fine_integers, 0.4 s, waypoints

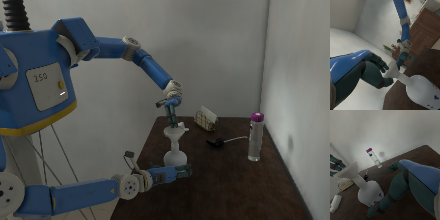R 510 83 93, -9 95 -29, 100 9 0, 96, tips 15 -22 117, 21 116 118, 4 117 119. L 493 224 187, 34 -56 -76, -3 80 -60, 28, tips 16 -25 124, 21 -68 125, 4 -68 126. Camera 744 -700 612, -28 89 -35, 96 28 -4
51010,8296,9267,-13448,-14770,-9963,9600,1525,-2243,11692,2123,11634,11782,409,11714,11900,49287,22414,18731,-1976,26746,-8845,2765,1554,-2535,12414,2102,-6790,12530,445,-6810,12555

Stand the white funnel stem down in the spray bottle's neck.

51004,8276,9273,-13445,-14769,-9967,9600,1531,-2326,11682,2133,11679,11719,402,11719,11893,47390,27223,22458,-1973,26743,-8853,2769,1541,-2507,12433,2099,-6798,12528,449,-6788,12547
